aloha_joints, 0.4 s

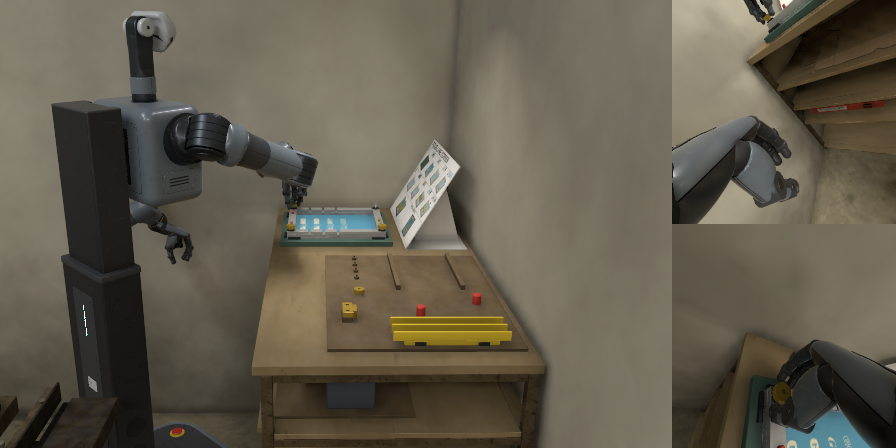R joints 64 22 -74 80 36 -59 60, 642 87 944, 0 0 -100, 94 34 0, 31, tips 16 23 123, 26 70 125, 6 70 124, -13 40 67. L joints 21 85 -100 125 -37 -50 124, 290 262 788, 1 0 -100, -100 0 -1, 30, tips 17 -24 124, 26 -70 125, 6 -70 125, -13 -41 66. Torso joints 735. Base. Camera -865 -1546 1597, 69 65 -31, 69 -72 1
[0.362, 1.486, -1.751, 2.180, -0.650, -0.868, 2.164, 0.31, 0.017, -0.024, 0.124, 0.026, -0.070, 0.125, 0.006, -0.070, 0.125, -0.013, -0.041, 0.066, 1.110, 0.390, -1.298, 1.388, 0.622, -1.027, 1.054, 0.32, 0.016, 0.023, 0.123, 0.026, 0.070, 0.125, 0.006, 0.070, 0.124, -0.013, 0.040, 0.067, 0.735, 0.000, 0.000, 0.000]

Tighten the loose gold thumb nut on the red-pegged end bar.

[0.362, 1.486, -1.750, 2.180, -0.651, -0.867, 2.165, 0.31, 0.017, -0.024, 0.124, 0.026, -0.070, 0.125, 0.006, -0.070, 0.124, -0.013, -0.041, 0.066, 1.113, 0.386, -1.296, 1.382, 0.625, -1.028, 1.054, 0.25, 0.016, 0.027, 0.123, 0.026, 0.065, 0.125, 0.006, 0.065, 0.124, -0.013, 0.040, 0.067, 0.735, 0.000, 0.000, 0.000]
